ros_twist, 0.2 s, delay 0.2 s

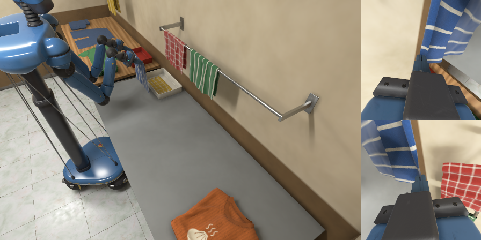R 569 -66 363, 85 0 -53, 53 0 85, 3. L 569 174 362, 85 0 -53, -53 -1 -85, 2. Base. Camera 129 -1434 1133, 35 62 -70, 87 -50 -1

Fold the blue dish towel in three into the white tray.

right_twist: {linear: {x: 0.000, y: 0.000, z: 0.000}, angular: {x: 0.00, y: 0.00, z: 0.00}}
right_gripper: {position: 0.005}
left_twist: {linear: {x: 0.000, y: 0.000, z: 0.000}, angular: {x: 0.00, y: 0.00, z: 0.00}}
left_gripper: {position: 0.000}
cmd_vel: {linear: {x: 0.000, y: 0.000}, angular: {z: 0.00}}
